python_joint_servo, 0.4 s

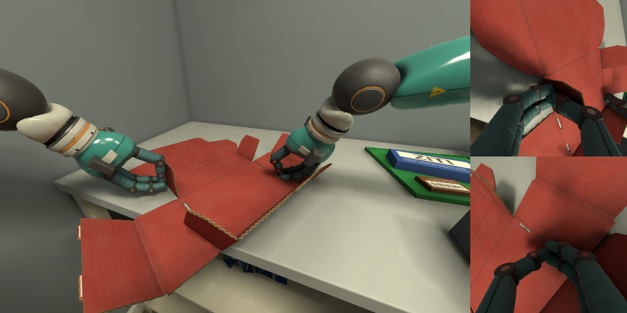R joints 71 54 -75 102 -124 55 -6, 533 -123 840, 42 23 -88, -13 -94 -31, 0, tips 0 -7 143, 12 3 146, -12 2 143. L joints 63 70 -73 112 -113 35 -6, 487 171 850, 40 -46 -80, 24 -78 57, 0, tips 0 5 141, 12 -1 145, -12 -1 145. Torso joints 481. Base. Head 0 28. Camera 199 0 1064, 88 0 -47, 0 -100 0
right.servo_j([1.245, 0.936, -1.317, 1.785, -2.166, 0.961, -0.098])
right.gripper.move(0.000)
right.move_thumb(0.000, -0.007, 0.143)
right.move_index(0.012, 0.003, 0.146)
right.move_middle(-0.012, 0.002, 0.143)
left.servo_j([1.091, 1.228, -1.282, 1.947, -1.973, 0.604, -0.112])
left.gripper.move(0.000)
left.move_thumb(0.000, 0.005, 0.141)
left.move_index(0.012, -0.001, 0.145)
left.move_middle(-0.012, -0.001, 0.145)
torso.move(0.481)
base.move(0.000, 0.000, 0.000)
head.move(0.002, 0.488)

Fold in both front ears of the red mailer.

right.servo_j([1.243, 0.933, -1.319, 1.782, -2.169, 0.961, -0.097])
right.move_middle(-0.012, 0.008, 0.146)
left.servo_j([1.151, 1.161, -1.296, 1.766, -1.730, 0.596, -0.395])
left.move_thumb(0.000, -0.004, 0.137)
left.move_index(0.012, 0.007, 0.141)
left.move_middle(-0.012, 0.007, 0.141)
